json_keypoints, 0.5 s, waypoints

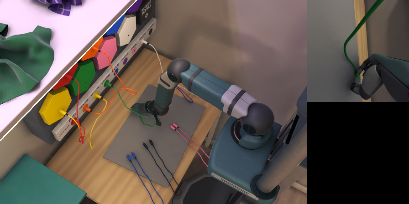R 623 -105 8, 27 -50 -82, 88 47 0, 3, tips 18 33 106, 18 57 107, 6 44 67. Base. Camera 95 682 1493, 27 -48 -83, -86 -51 1
{"arm": {"points": [590.5, -44.5, 106.6, 613.1, -110.4, 8.3, 633.2, -99.6, 8.3], "thumb": [17.8, 33.0, 105.6], "index": [18.5, 57.5, 107.2], "middle": [6.2, 44.1, 67.4]}, "base": [0.0, 0.0, 0.000]}

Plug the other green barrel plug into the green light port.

{"arm": {"points": [554.7, -44.3, 132.8, 577.9, -109.8, 34.4, 595.8, -100.5, 34.5], "thumb": [17.7, 41.1, 102.8], "index": [20.5, 48.4, 103.3], "middle": [6.2, 44.0, 65.5]}, "base": [0.1, 0.0, 0.000]}
